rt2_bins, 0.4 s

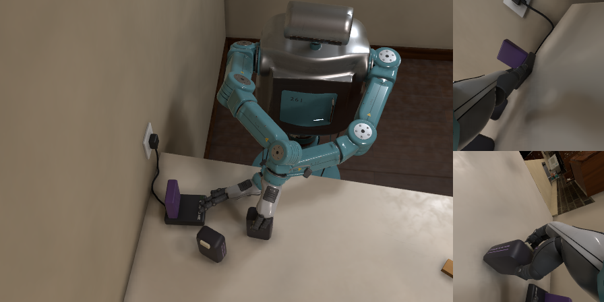R 694 -133 1065, -6 -29 -96, 99 -16 -2, 48, tips 14 14 124, 23 76 125, 5 77 126. L 609 -235 930, 35 -27 -90, -33 86 -39, 31, tips 56 -104 75, 27 -145 94, 4 -153 102. Camera 1391 -99 2321, -59 -10 -80, -12 99 -3

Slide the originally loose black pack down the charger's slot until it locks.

0 128 128 128 128 128 128 78 129 119 128 127 139 128 128 138 127 128 128 128 128 128 128 214 128 128 128 128 128 128 129 128 129
